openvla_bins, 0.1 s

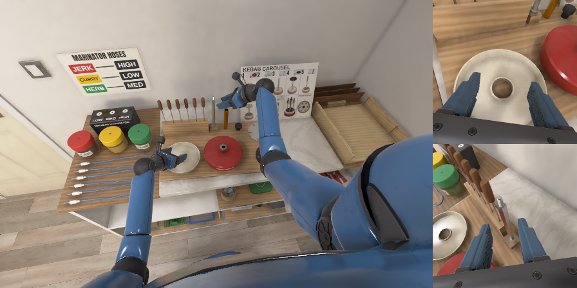R 27 -192 891, -72 11 69, 41 -73 54, 39. L -182 45 880, 32 -18 93, 91 34 -24, 71. Base. Camera 1709, 0 -59 -81

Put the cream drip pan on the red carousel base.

128 128 128 128 128 128 107 130 130 136 128 128 128 184 128 128 128
